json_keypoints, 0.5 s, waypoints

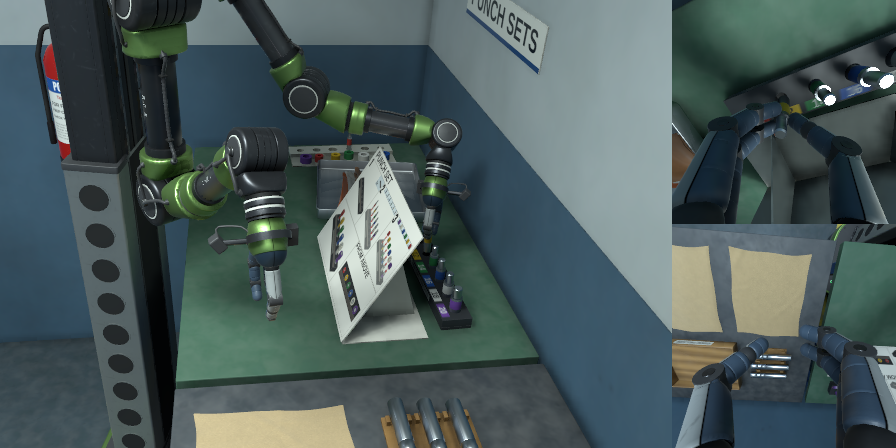R 307 -478 1138, 0 0 -100, -37 93 0, 34, tips 0 -26 146, 12 25 147, -12 25 147. L 604 125 919, 0 0 -100, -20 -98 0, 7, tips 0 13 145, 12 -11 146, -12 -11 147. Base. Camera 453 -1310 1798, -5 85 -52, 100 8 4
{"right": {"points": [307.0, -478.2, 1257.5, 316.7, -503.5, 1137.5, 296.6, -453.4, 1137.5], "thumb": [0.0, -26.0, 145.5], "index": [11.5, 25.0, 146.6], "middle": [-11.5, 25.3, 146.5]}, "left": {"points": [604.0, 125.3, 1038.8, 601.1, 112.1, 918.8, 606.4, 138.3, 918.7], "thumb": [0.0, 12.6, 144.9], "index": [11.5, -11.2, 146.0], "middle": [-11.5, -11.2, 146.9]}, "base": [0.0, 0.0, 0.000]}

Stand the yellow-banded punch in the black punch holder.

{"right": {"points": [307.1, -478.2, 1257.5, 316.8, -503.8, 1137.5, 296.6, -453.3, 1137.4], "thumb": [0.0, -26.2, 145.8], "index": [11.5, 25.3, 146.8], "middle": [-11.5, 25.6, 146.7]}, "left": {"points": [604.7, 124.3, 1034.6, 602.2, 117.1, 914.4, 606.2, 136.7, 914.8], "thumb": [0.0, -0.6, 139.6], "index": [11.5, -1.2, 141.9], "middle": [-11.5, 1.0, 141.5]}, "base": [-0.1, 0.1, 0.000]}
